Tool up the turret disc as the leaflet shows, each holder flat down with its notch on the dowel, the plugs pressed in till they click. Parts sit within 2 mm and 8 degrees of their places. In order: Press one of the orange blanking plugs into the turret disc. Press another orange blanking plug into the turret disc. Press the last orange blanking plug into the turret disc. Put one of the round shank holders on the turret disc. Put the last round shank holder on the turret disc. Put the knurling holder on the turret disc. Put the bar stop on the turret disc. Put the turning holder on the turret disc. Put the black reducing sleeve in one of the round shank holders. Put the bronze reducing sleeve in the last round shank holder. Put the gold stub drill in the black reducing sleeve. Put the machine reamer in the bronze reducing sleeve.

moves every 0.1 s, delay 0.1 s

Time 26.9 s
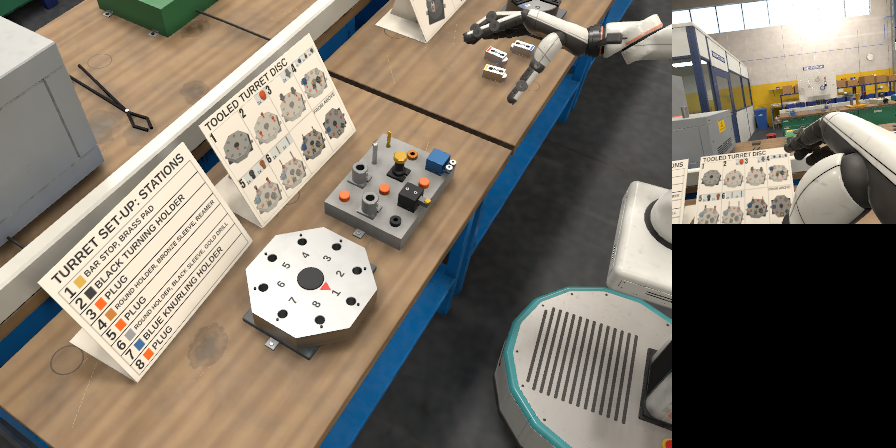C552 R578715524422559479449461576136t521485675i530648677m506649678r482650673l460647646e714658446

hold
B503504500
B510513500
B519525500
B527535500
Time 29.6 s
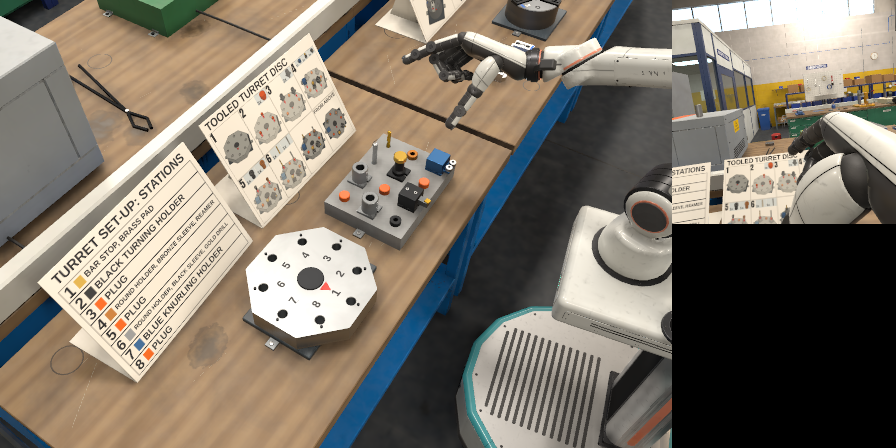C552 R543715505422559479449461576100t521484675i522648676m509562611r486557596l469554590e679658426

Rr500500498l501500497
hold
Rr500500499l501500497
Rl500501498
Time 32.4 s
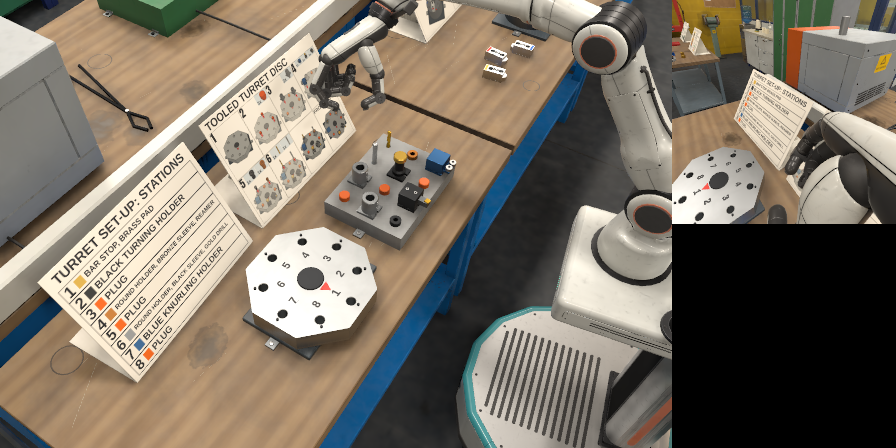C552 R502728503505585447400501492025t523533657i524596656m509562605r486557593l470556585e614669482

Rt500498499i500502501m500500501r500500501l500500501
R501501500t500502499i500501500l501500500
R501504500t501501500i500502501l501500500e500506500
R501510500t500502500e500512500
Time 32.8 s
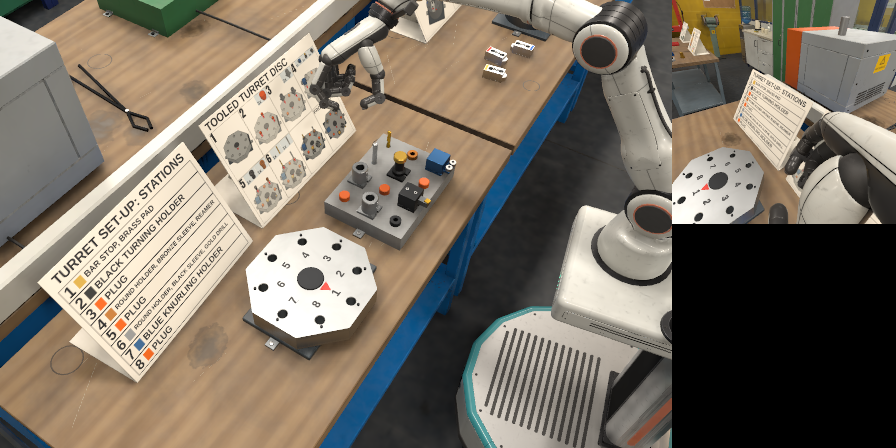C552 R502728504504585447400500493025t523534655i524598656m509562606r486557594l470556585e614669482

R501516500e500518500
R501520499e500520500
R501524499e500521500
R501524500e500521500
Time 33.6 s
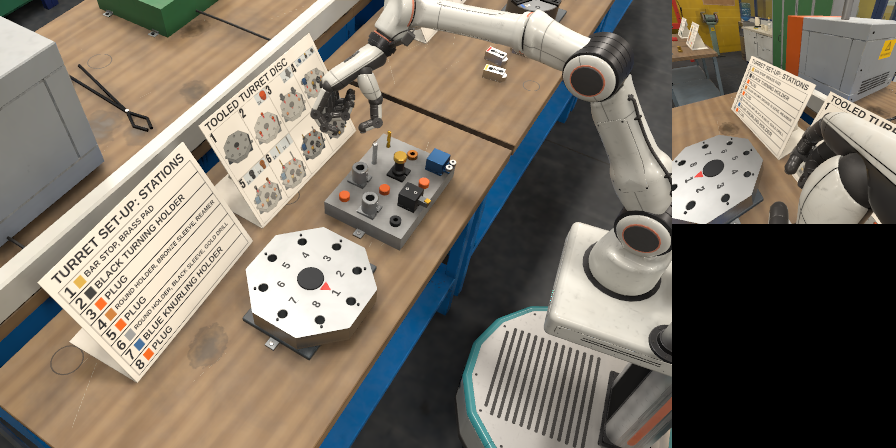C552 R502746504504585447400500493024t523535655i524598657m509562606r486557594l470556585e614685482

R501519500e500521500
R501519499e500521500
R501520499e500521500
R501519500e500521500
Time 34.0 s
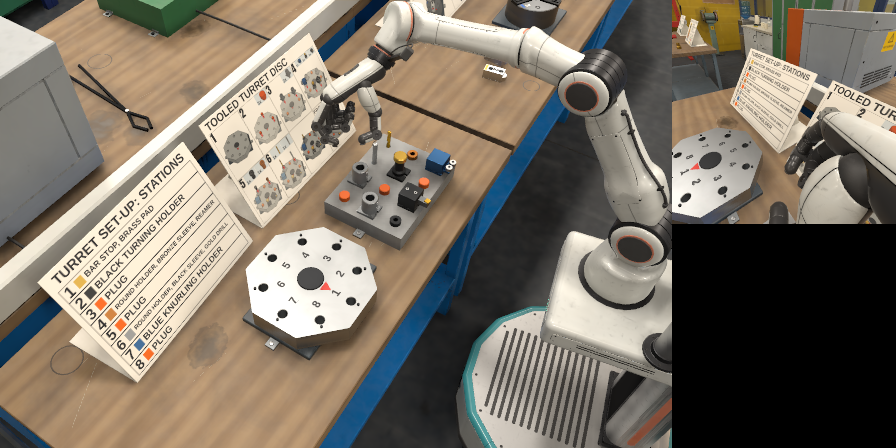C552 R502755503504585447400500493024t523535655i524598657m509562606r486557594l470556585e614693482

R501518500e500521500
R501521500e500521500
R501519499e500520500
R501518500e500520500
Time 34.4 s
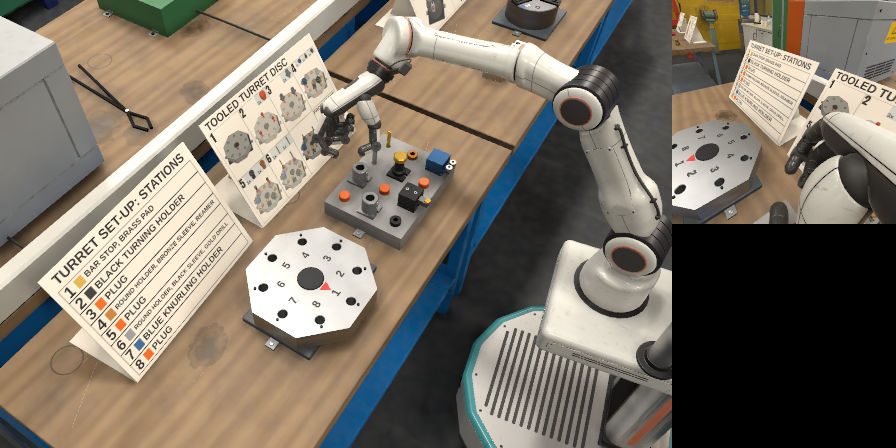C552 R502764504504585447400500493024t523535655i524598657m509562606r486557594l470556585e614702482

R501518500e500520500
R501519500e500520500
R501519500e500521500
R501517500e500521500
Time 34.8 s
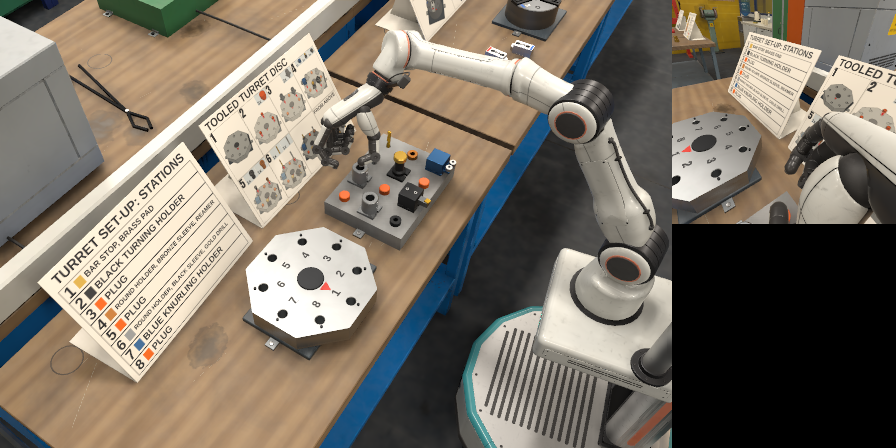C552 R502772504504585447400500493024t523535655i524598657m509562606r486557594l470556585e614711482

R501512500e500520500
R501507499e500513500
hold
hold
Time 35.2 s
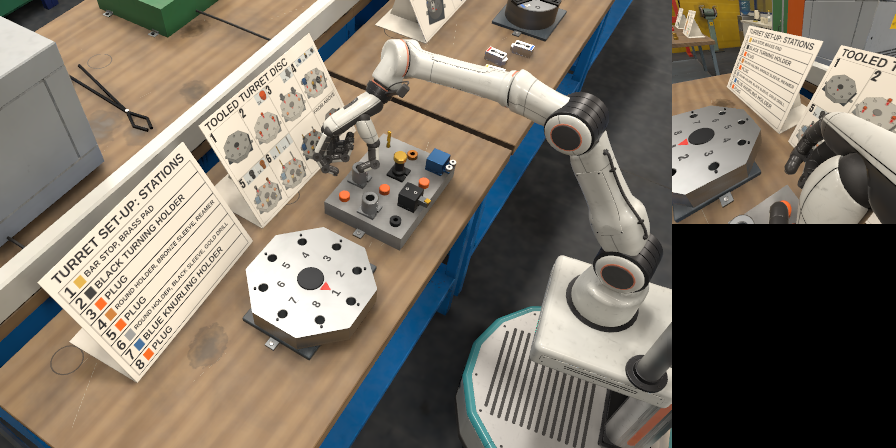C552 R502777503504585447400500493024t523535655i524598657m509562606r486557594l470556585e614719482

hold
R501500500
hold
R499501500
R496506498499501501500
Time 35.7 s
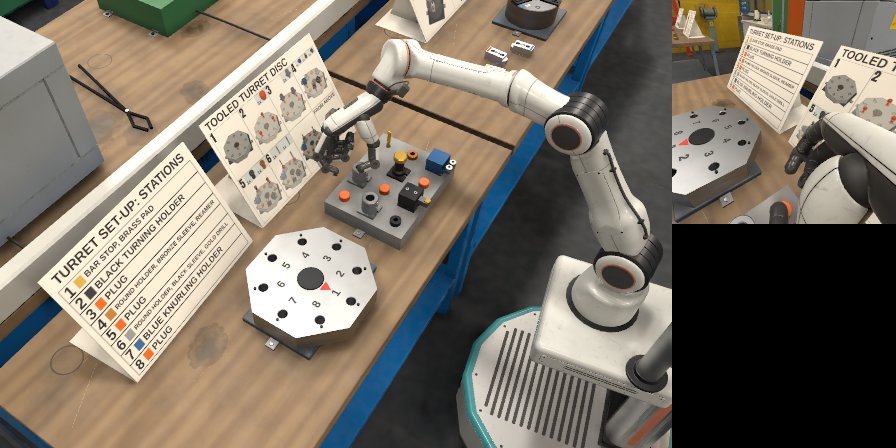C552 R502777504504585447400500493024t523535655i524598657m509562606r486557594l470556585e614719482

R494512497
R496519498
R499524499
R501527499
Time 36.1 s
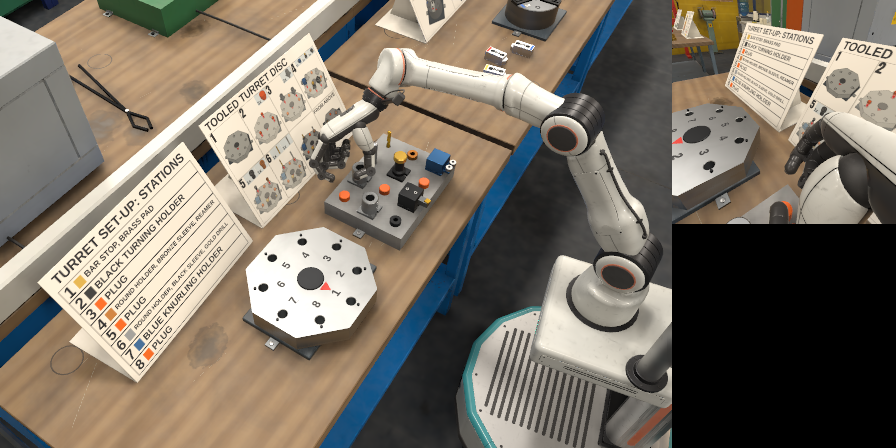C552 R499784503503584446400500494024t523535655i524598657m509562606r486557594l470556585e612720482

R501526499
R501523500
R501518500
R501513500
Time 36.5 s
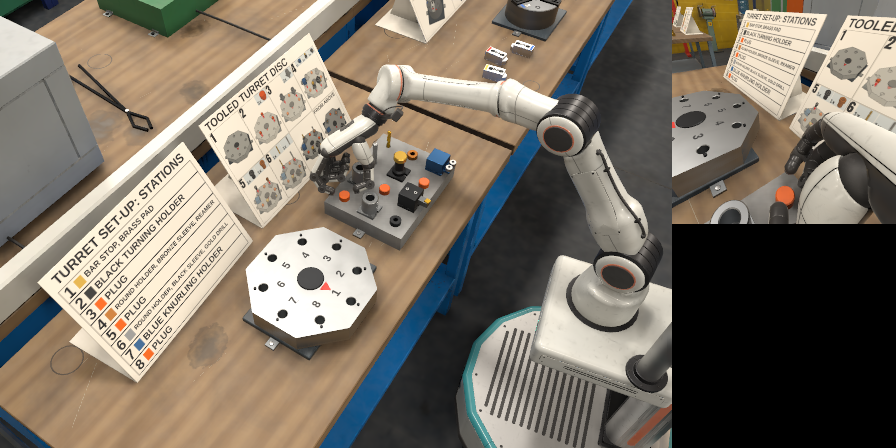C552 R499795503503584446400500494024t523535655i524598657m509562606r486557594l470556585e611721483

R501509500
hold
hold
hold
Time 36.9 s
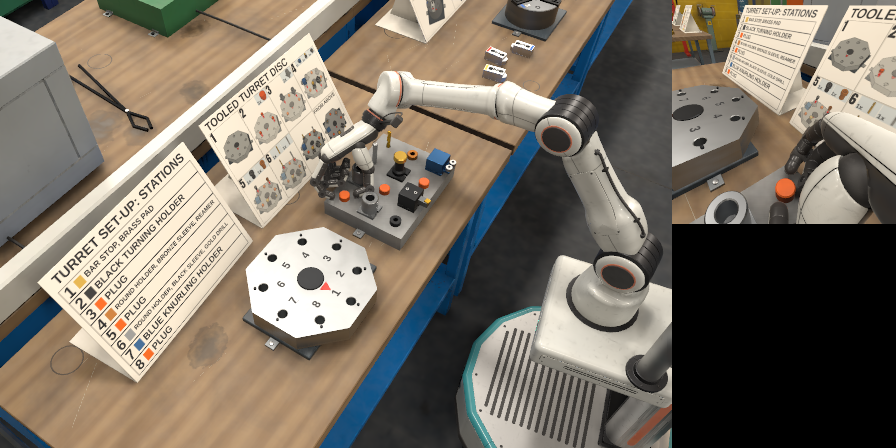C552 R499798503503584446400500494024t523535655i524598657m509562606r486557594l470556585e610722484

Rt501505500i500495500
hold
Ri501494500
Rt500502500i501494500
Rt500502500i501494500
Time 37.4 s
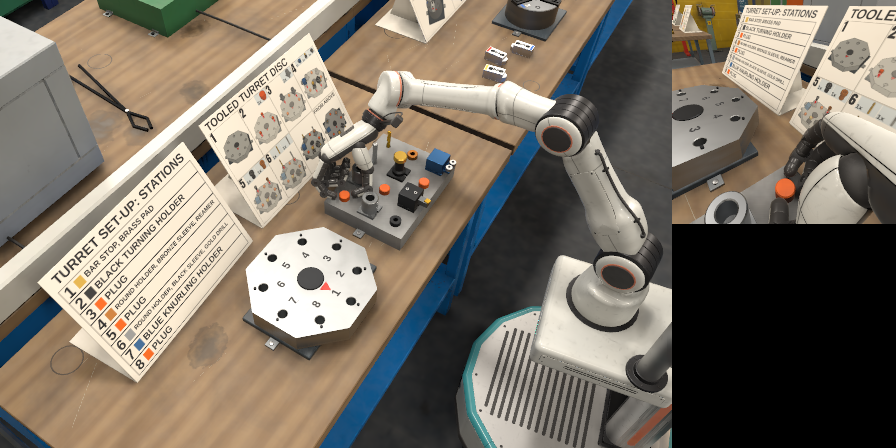C552 R499798503503584446400500494017t524539655i524594657m509562606r486557594l470556585e610722484

Rt500502500i500494500
Rt500503500i500494500
Rt500500499i501494500
Rt500502499i501497498m500500499r500500499l500500499
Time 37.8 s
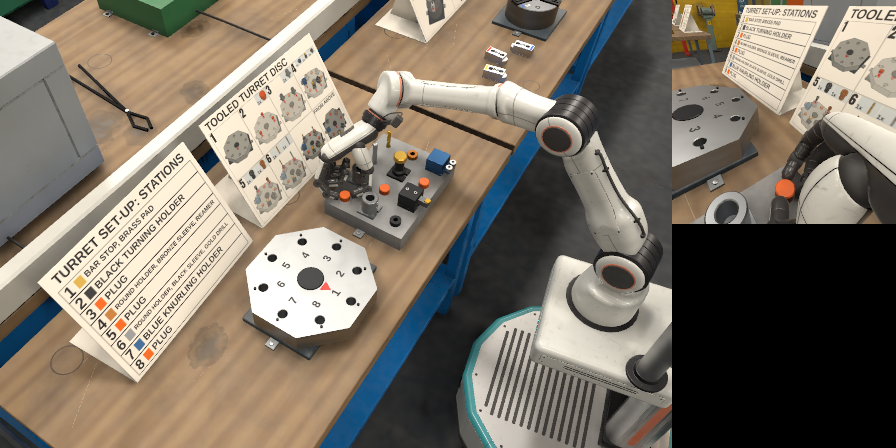C552 R499798503503584447400500494011t524542655i525587658m509562606r486557594l470556585e610722484

Rt500506497i501494496m500500496r500500496l500500497
Rt501510496i501491494m500499495l501500496
Rm500500495r500500496l501501496
Rt502511497i502489496m500500495r500500496l501501496
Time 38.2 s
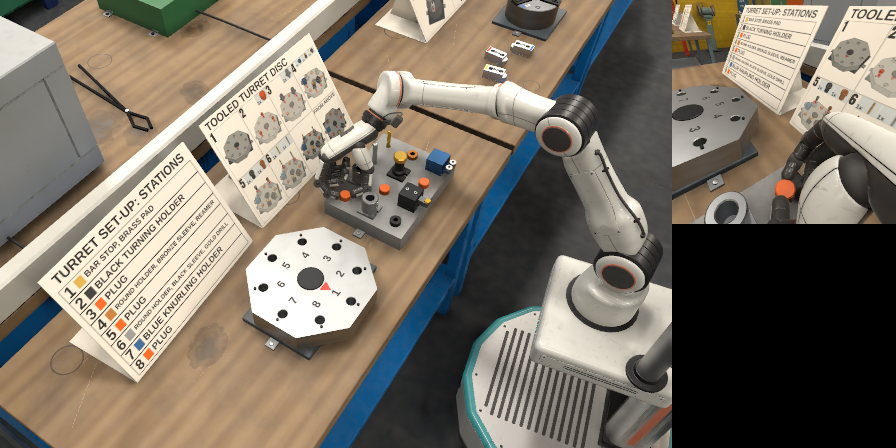C552 R499798503503584446400500494010t524542654i525585656m509561602r486557591l470556582e610722484

Rt501511497m500500495r500500496l501501496
Rm500500496r500501496l500501497
Ri502489495m500500496r500501496l500501497
Rm500500496r500501496l500501497
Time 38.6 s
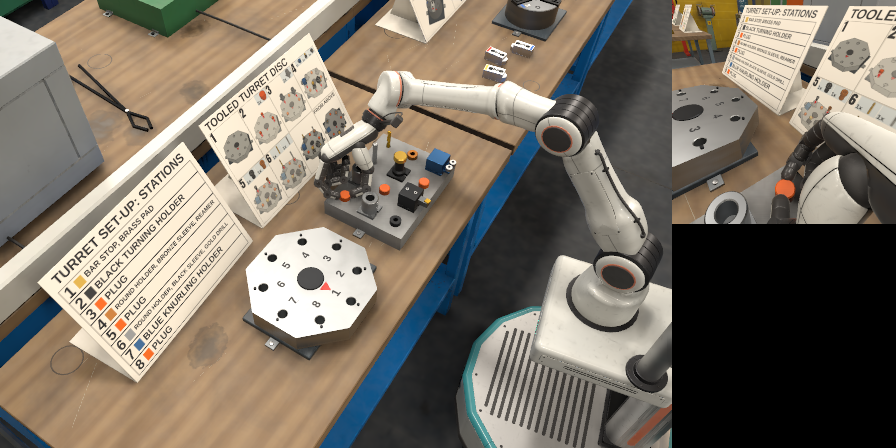C552 R499798503503584447400500494009t524543654i525585657m509561596r486557586l470557577e610722484

Rm500500496r499501496l500501497
hold
R502499499m500502498r499502498l500501498
hold
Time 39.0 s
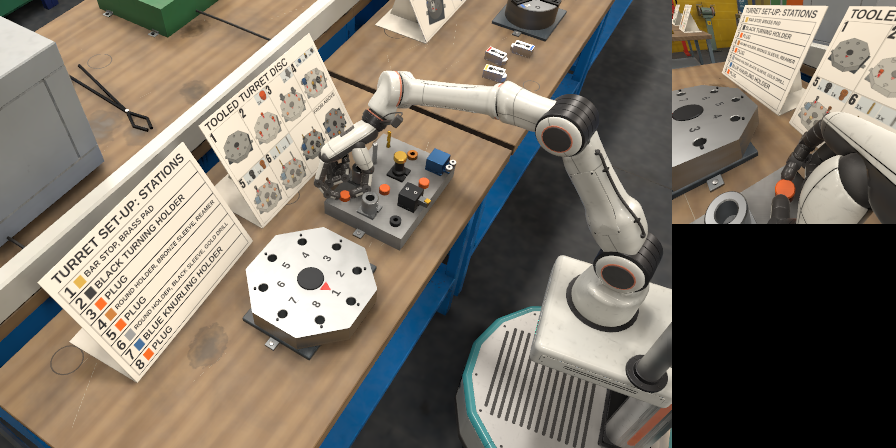C552 R499798503503584447400500494009t524543654i525585657m509561591r486558581l469558574e610722483

hold
R502493500m500501499r500502499
R502487499
R501480497500501500500
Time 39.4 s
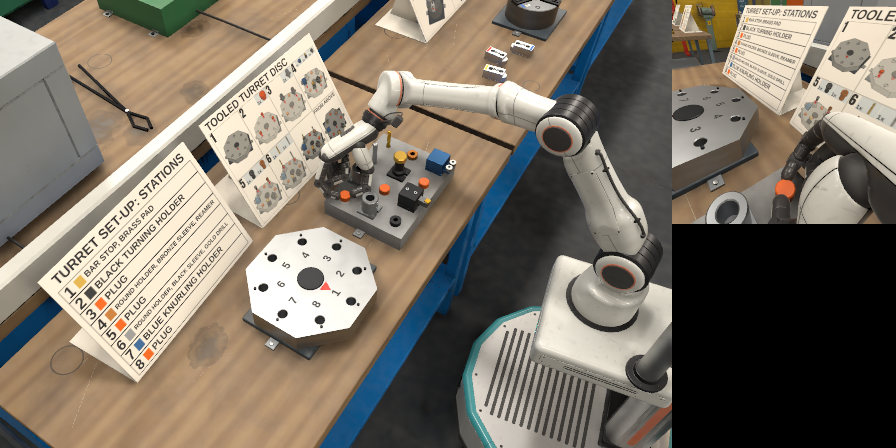C552 R499797503503584447400500494010t524544654i525585657m509563590r486560580l469559572e611721483

R500477494499502500500
R499476486500505500500
R499478477500509500500
R498483467500512500500
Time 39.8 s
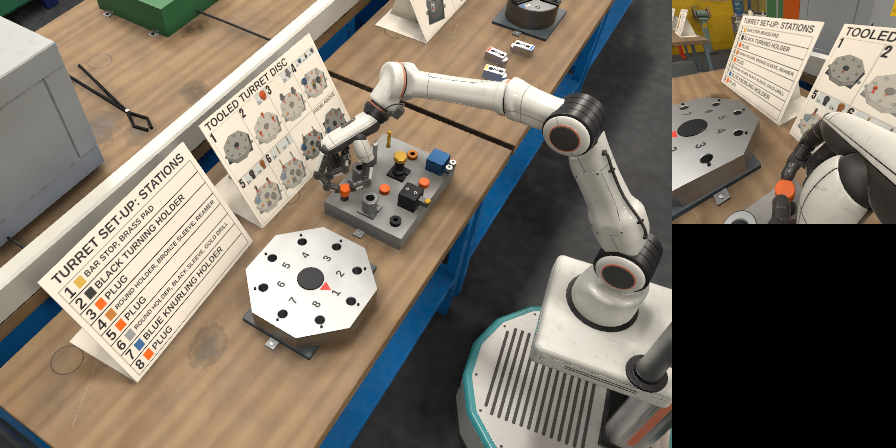C552 R499789500501584446400500498010t524543654i525585657m509564589r486561580l469559572e614718480

R497489461500514500500
R497495456501516500500
R497497455501517501500
R497499459501515501500
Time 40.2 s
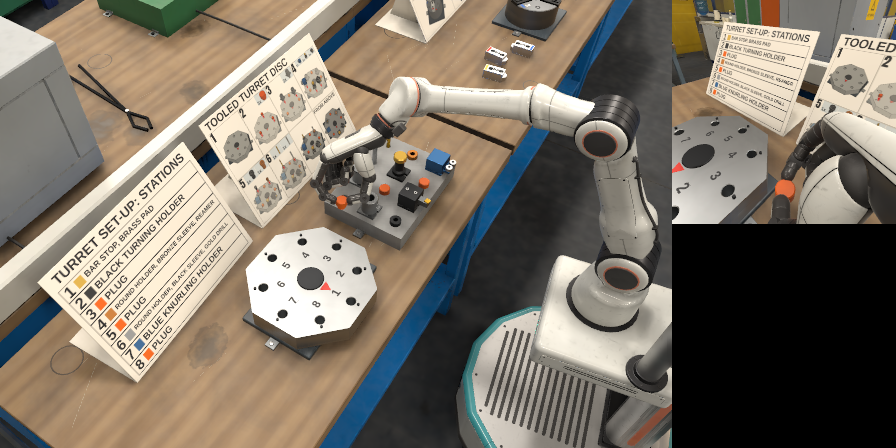C552 R496784483490584447402500518010t524543654i525585657m509564589r486561580l469559572e624709467

R498501462500514500500
R498503467500512500500
R499504473501510500500
R499508483501506500500
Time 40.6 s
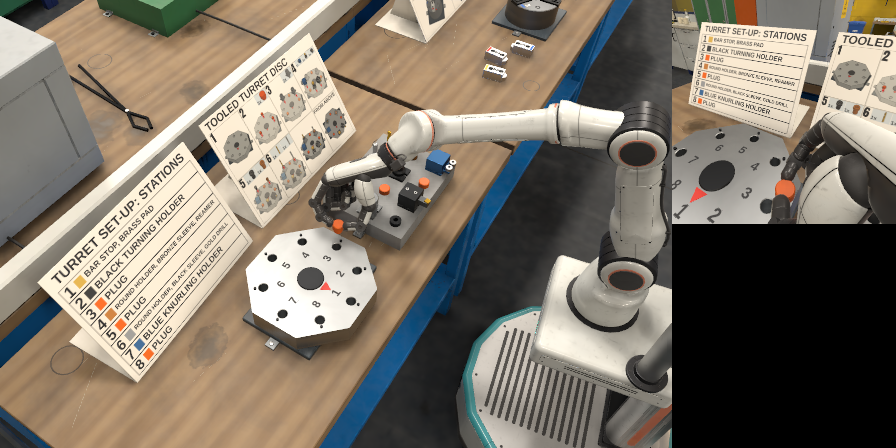C552 R494785467479584450408500539010t524543654i525585657m509564589r486561580l469559572e633705458

R500511490500503501500
R501509496
R501502500500500500500
Rt503510496i502489494
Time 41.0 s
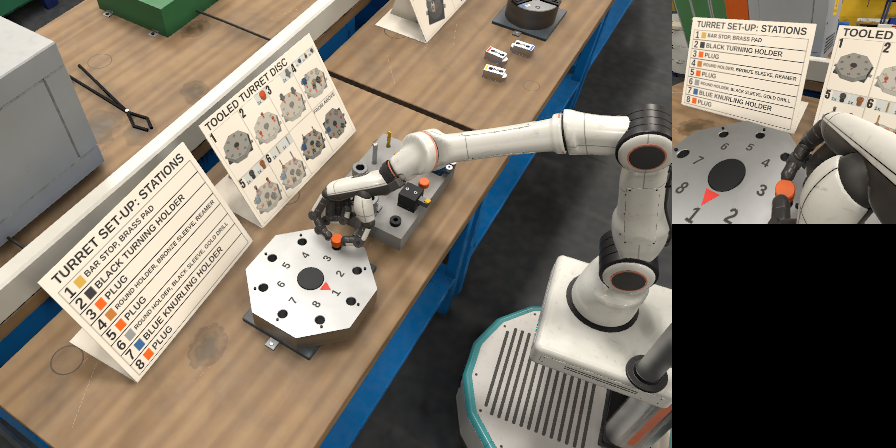C552 R493789462476584452411500545010t524543654i525585657m509564589r486561580l469559572e635704456

hold
hold
R501501500500500498500
R501504501500500497500
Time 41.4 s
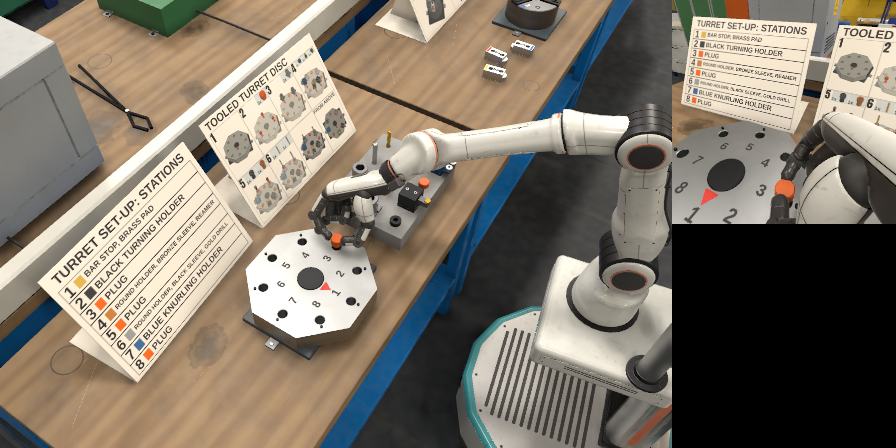C552 R493789462476584452410500545010t525543654i526585657m509564589r486561580l469559572e635704456

R500505501500500498500
R501504501500500499500
R501504500
R501504500
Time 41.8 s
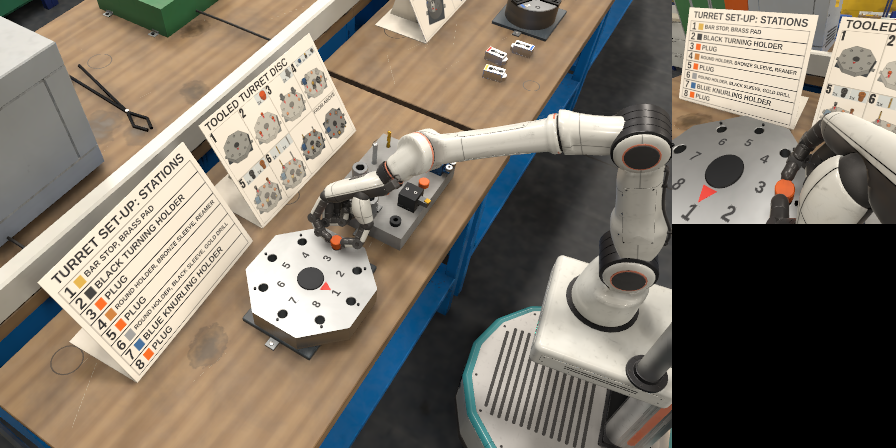C552 R493791463479585452410503544010t525543654i526585657m509564589r486561580l469559572e633705456

R501503500
hold
hold
hold
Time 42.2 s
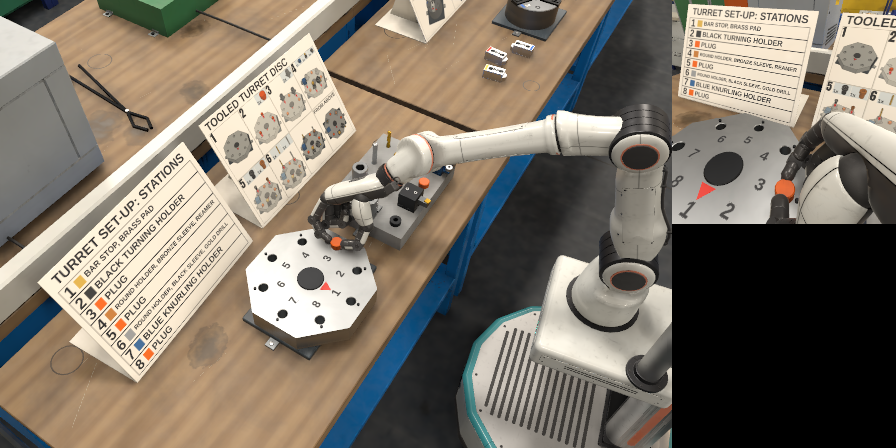C552 R493793463479585452411503545010t525543654i526585657m509564589r486561580l469559572e632705457

R501501500
R501503500
R501505500
R501505500
R501506500
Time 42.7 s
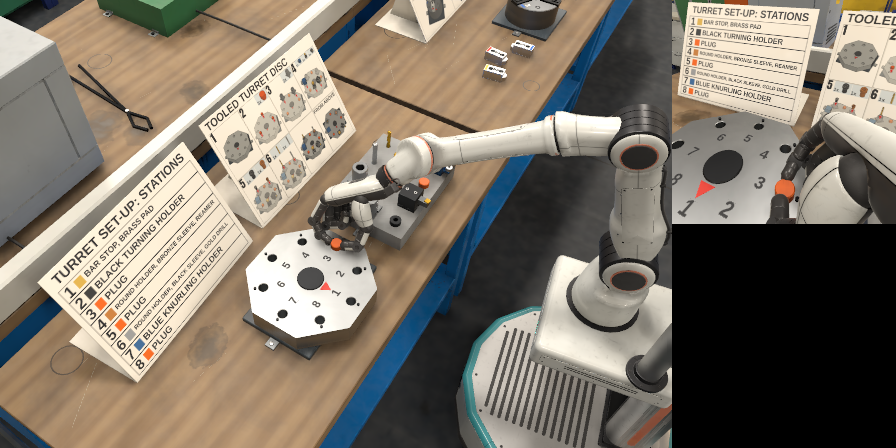C552 R493794463479585452410503544010t526543654i526585657m509564589r486561580l469559572e632705457

R501508500t500510497
hold
hold
hold
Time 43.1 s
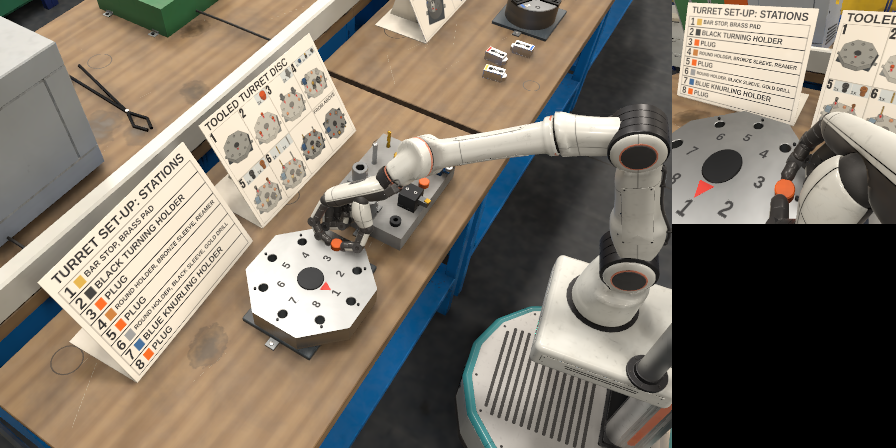C552 R493794463478585452411502545011t526542654i526585656m509564589r486561580l469559572e631705457

hold
R502502499
R502499499
R502496499
R501495500
R501495500
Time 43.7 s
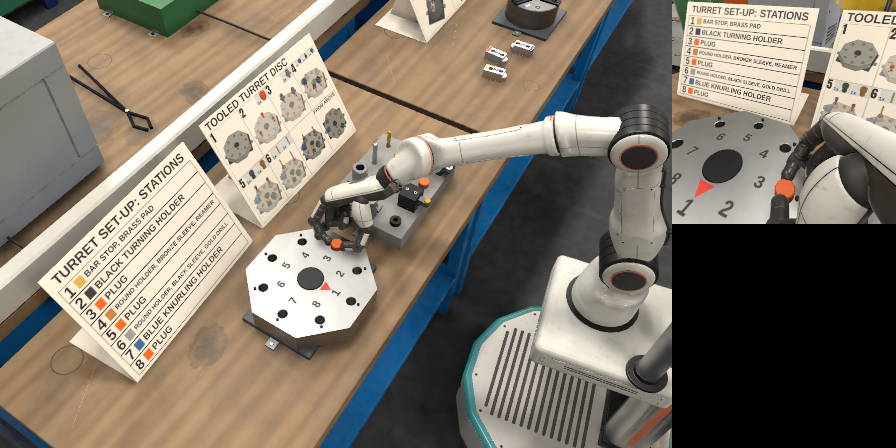C552 R493794463479585452411503545010t525543654i526585657m509564589r486561580l469559572e632705457

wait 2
R501497500t501508497i502492496
R501499500t500503499i500497499
Rt500499500i500501500
Rt500499500
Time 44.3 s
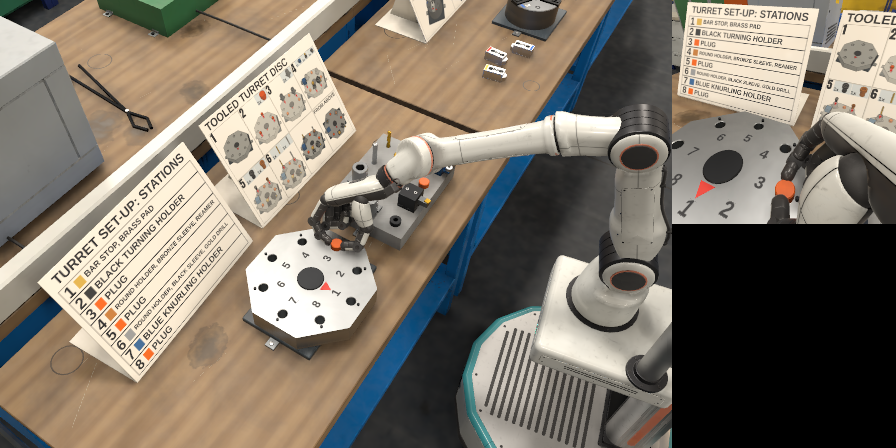C552 R493794463479585452411503545011t525543655i526585657m509564589r486561580l469559572e632705457

Rt500498500i500502500
Rt501498500i500502500
Rt500494499i499507499m500499502r500499502l500499502
Rt499491501i498511499m500499508r500500505
Rt499495500i499509499m500497511r500498505l501497507
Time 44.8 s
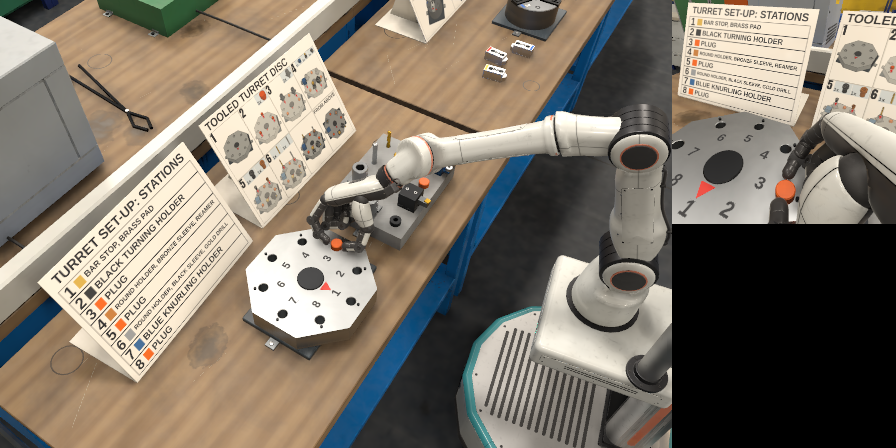C552 R493794463479585452411503545019t525537655i525592657m509563591r486560581l469559573e632705457

Rt499499500m500498510r500496506l501499504
Rm500500507r500497506l502497505
Rm500501505r500498505l501498504
R502497501l501498504
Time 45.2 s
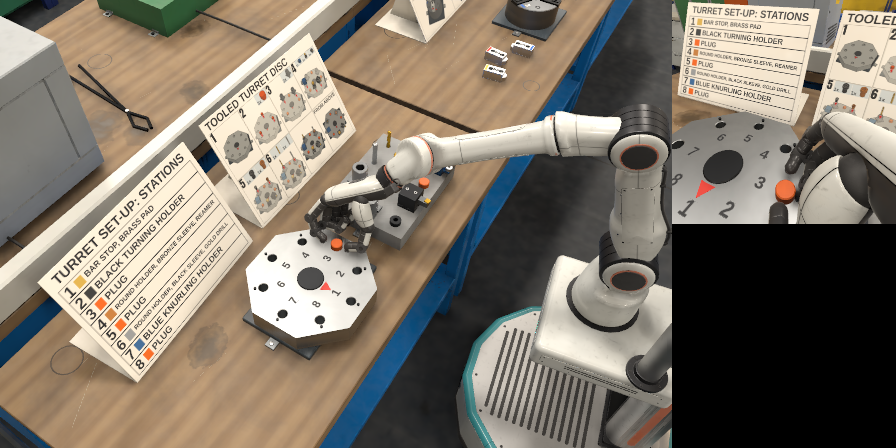C552 R493794463479585452411503545025t523534655i524599656m509561603r486557589l470555580e632705457

R503487502501500500500r500500503
R506477505503500499500l500501502
R513474511507498497500r500501502
R520478518511497495500r500501502l500501502
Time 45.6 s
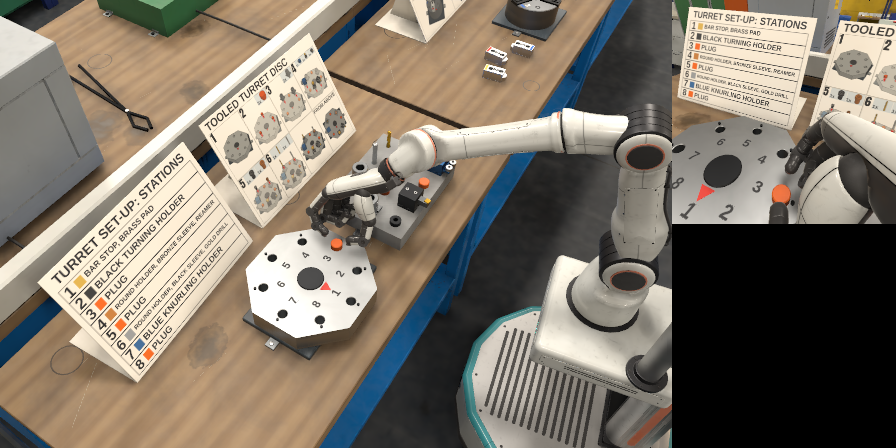C552 R495788464480587455410503544025t523535655i524599656m509562605r486556592l470555583e634704456

R525484523514497494500
R527491525515496494500
R529495526516496493500
R529498526517496493500
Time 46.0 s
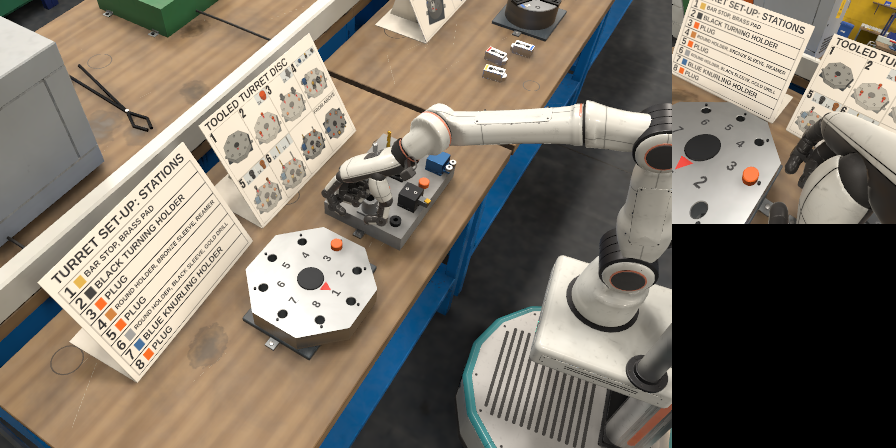C552 R506783475489596472409501541025t523535655i524599656m509562605r486557594l470555585e642703454

R529499526517496493500
R530500526517495493500
R529499526517495494500
R530500526518496494500
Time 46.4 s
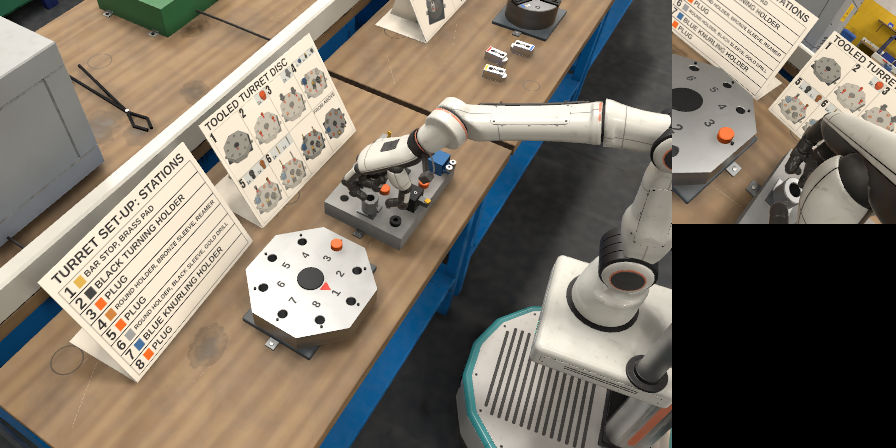C552 R519783487499600496406500535025t523535655i524599656m509562605r486557594l470555585e649702452

R530500526518496494500
R530501525517496494500
R530501526518496494500
R530502526518496494500
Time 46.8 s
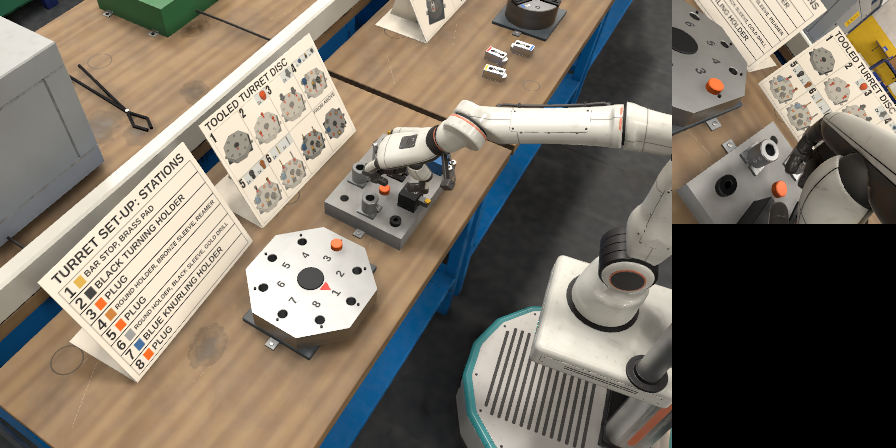C552 R532783500506598521405499530025t523535655i524599656m509562605r486557594l470555585e657702450

R529505525517496495500
R529509524517496495500
R526515522515496496500
R521520518512497497500
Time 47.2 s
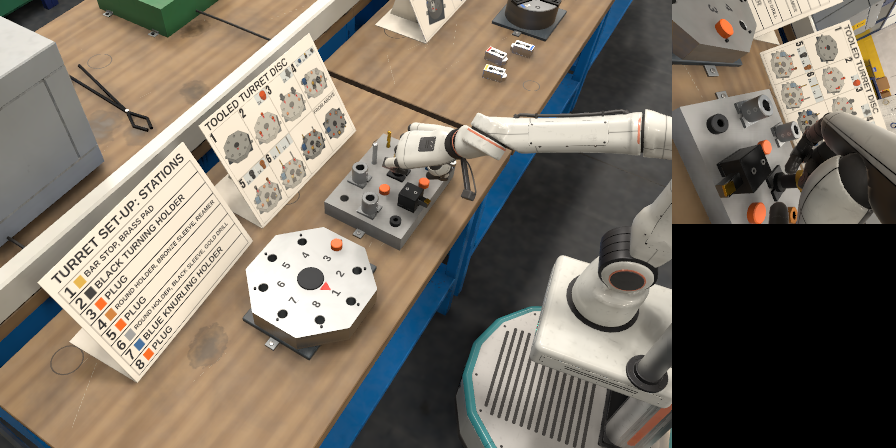C552 R545785512510589545403499524025t523535655i524599656m509562605r486557594l470555585e666702447

R514524511508499497500
R507522505505499498500
R502513501
R501504500
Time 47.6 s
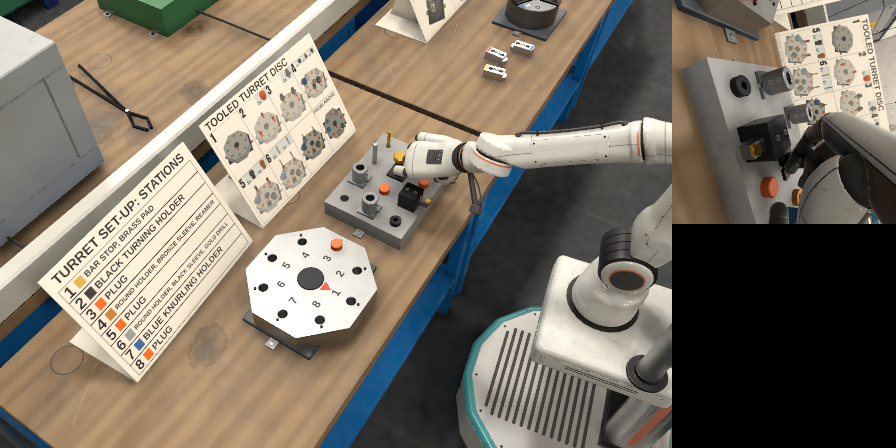C552 R550794516512583554402500522025t523535655i524599656m509562605r486557594l470555585e667702446

hold
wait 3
R500500501
hold
hold
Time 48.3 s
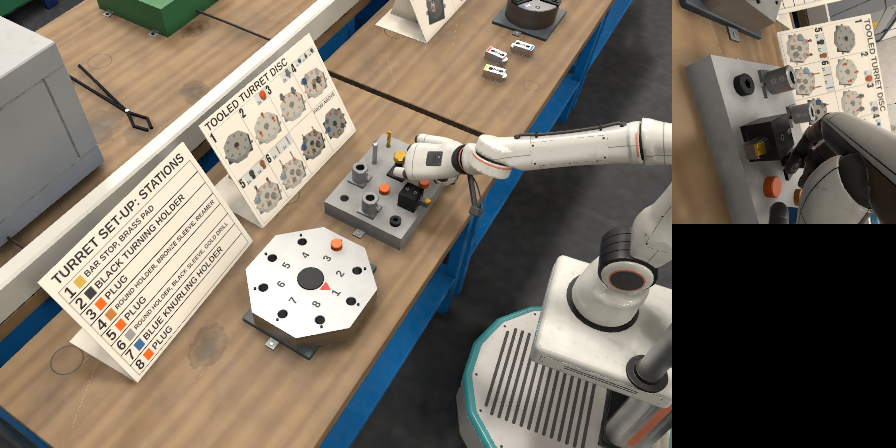C552 R550794516512583554402500522025t523535655i524599656m509562605r486557594l470555585e667702446

hold
R501503502
R501507502
R500508502
R500506501
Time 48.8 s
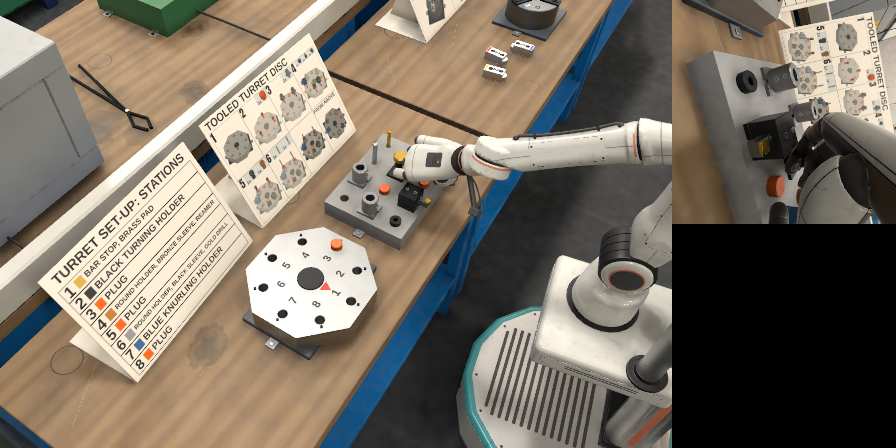C552 R550796517512583554402500522025t523535655i524599656m509562605r486557594l470555585e666702446

hold
R501501500500500501500
hold
Rt501504500i500498500
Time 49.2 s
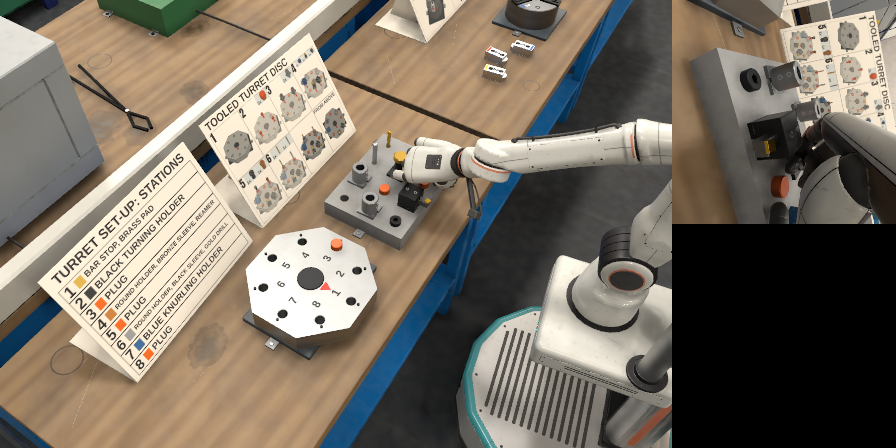C552 R550798517511583554402499522025t523535655i524599656m509562605r486557594l470555585e665702447

R500499500t501506500i500495500
hold
Ri500495500
Ri501495500
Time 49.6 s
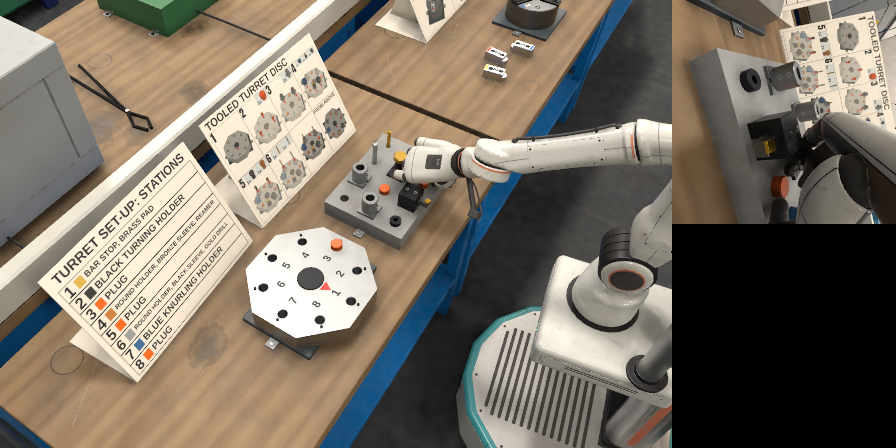C552 R550798517511583554402499522017t524540655i524594656m509562605r486557594l470555585e666702447

Rt500501500
Rt500502500i501495500
Rt500503500i500495500
Rt500504500
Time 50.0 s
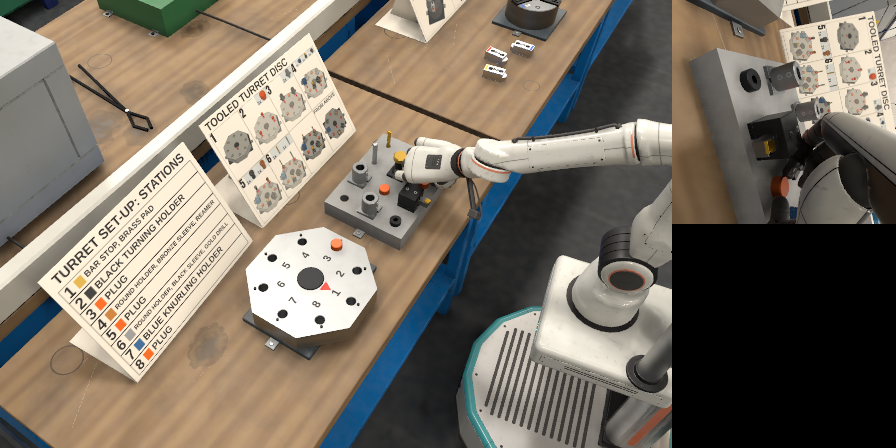C552 R550798517511583554402499522011t524542655i525588657m509562605r486557594l470555585e666702447

Rt500500499i500499499
Rt501504498i501496498m500500497r500500497l501501497
Rt501508496i502492496m500499495r500500496l501501496
Rt501509496i502491496r500500496
Rt501510496i502490496m500500495r500500496l501501496
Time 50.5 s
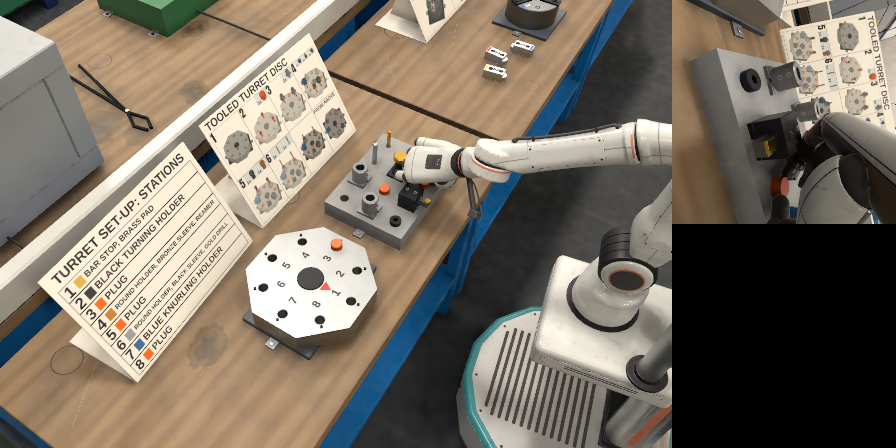C552 R550798517511583554402499522010t525543654i525587656m509562602r486557591l470556582e666702447

Rt501510497i501490497m500500495r500500496
Rr500500496l500501497
Rm500500496r500501496l500500497
R501498500m500500496r500501496l500501497
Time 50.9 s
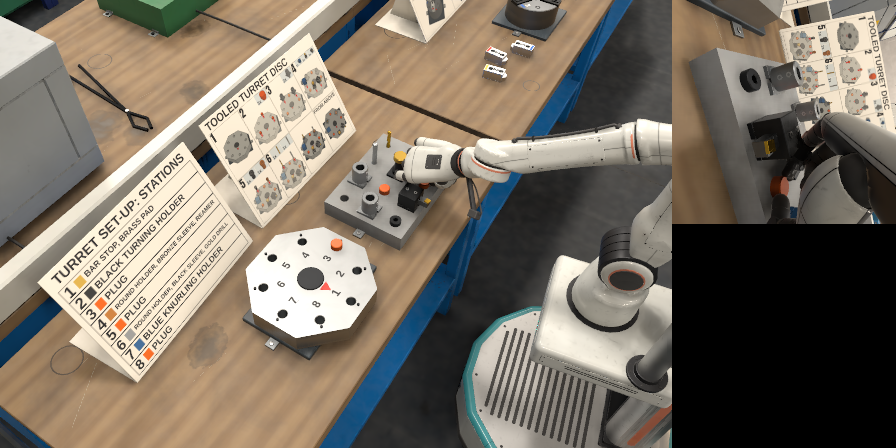C552 R550798517511583554402499522009t525544654i525586656m509561596r486557587l470557578e666702447

R501493500
R500487500i502491496m500501497r499501496l500501497
R499480499
R498475498
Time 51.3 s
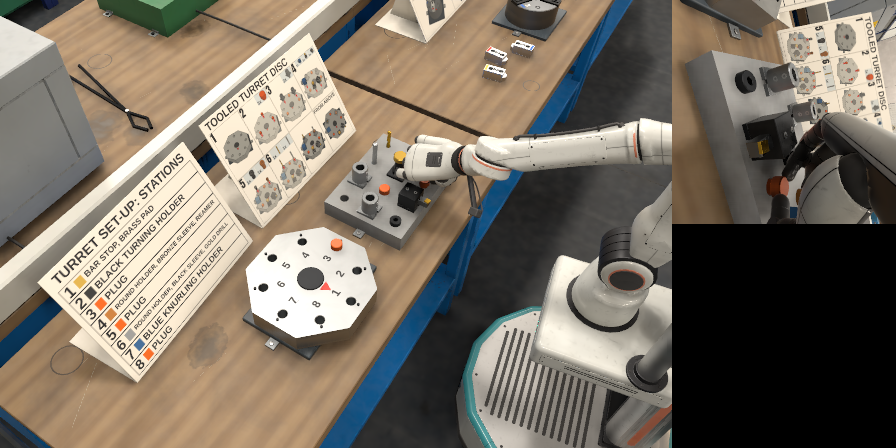C552 R550795517511583554402499522009t525544654i525586656m509562592r486558582l470558575e667702446

R492470495500499500500m500502498r500502498l500501499
R485469490500497500500
R475473483500494500500
R466480477500493500500
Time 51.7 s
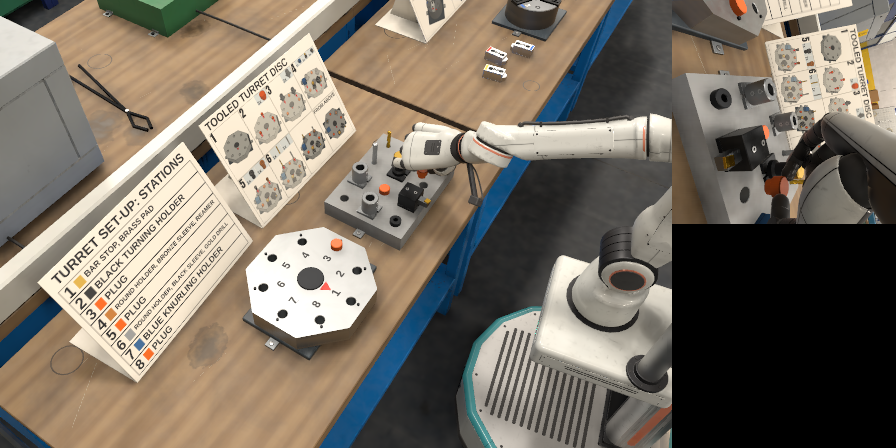C552 R546783515510583554402499519010t525544654i526586656m509564589r486560580l469559573e668703446

R460489474500492500500
R457496472500491500500
R458500472500490500500
R457500472499490501500
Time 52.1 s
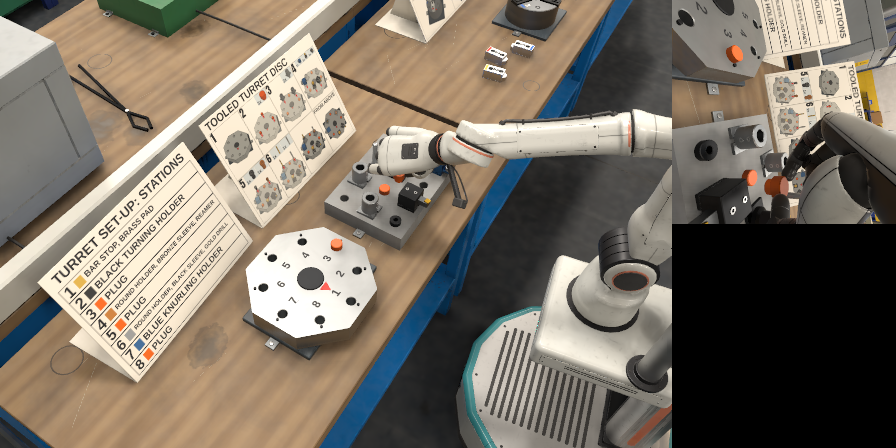C552 R529777504504583556400500508010t525544654i526586656m509564589r486560579l469560572e659702450

R458500472499490501500
R457500471499490501500
R457500472500490501500
R457499472500490502500
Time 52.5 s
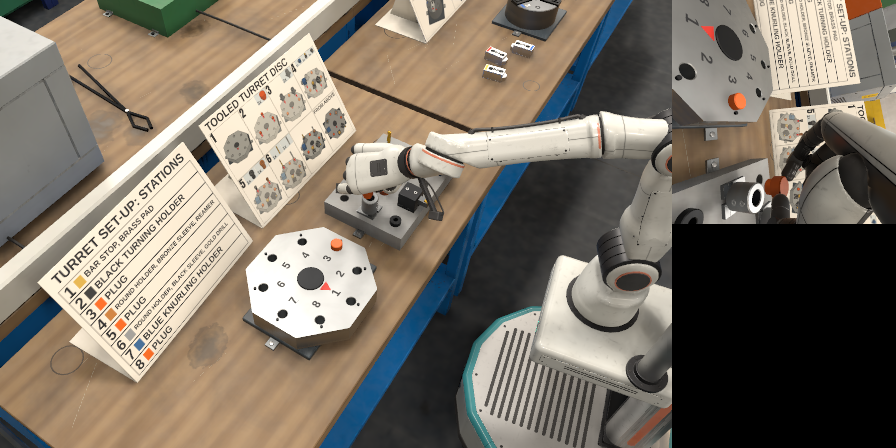C552 R510777492497583555400501494010t525544654i526586656m509564589r486560579l469560572e645702451

R458499472499490502500
R458499472499490502500
R457499473499490501500
R457499473499490501500
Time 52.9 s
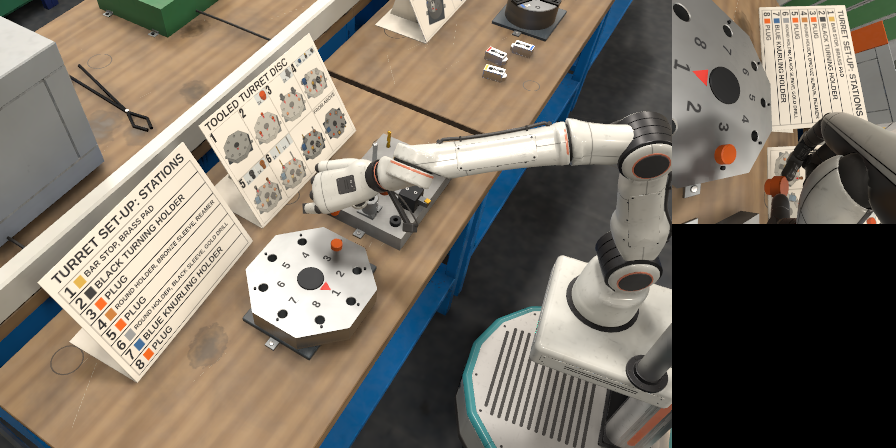C552 R490777479489583555402500480010t525544654i526586656m509564589r486560579l469560572e631705451

R458499473499490502500
R460500474499490502500
R462503475499491502500
R466507479500492502500
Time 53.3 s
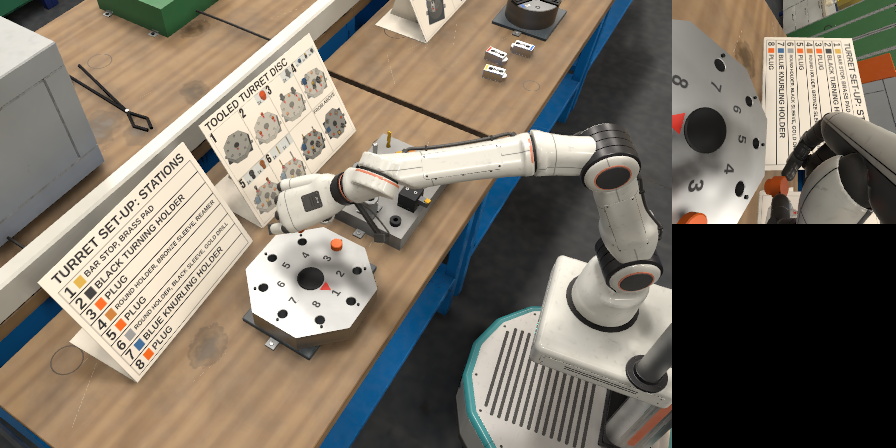C552 R471777467482584552406501466010t525544654i526586656m509564589r486560579l469560572e615712450

R473513484500493502500
R481518489499495502500
R490519494499497502500
R497516499
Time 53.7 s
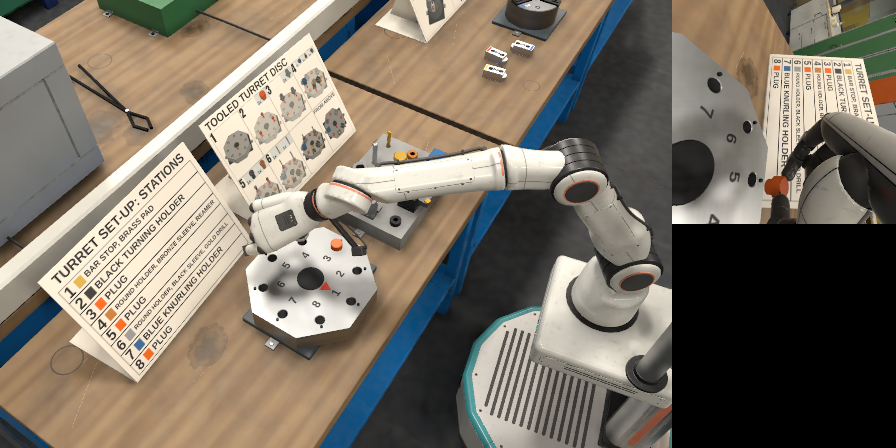C552 R458783459477584550410501457010t525544654i526586656m509564589r486560579l469560572e604718448

R501510501
hold
hold
R501499501
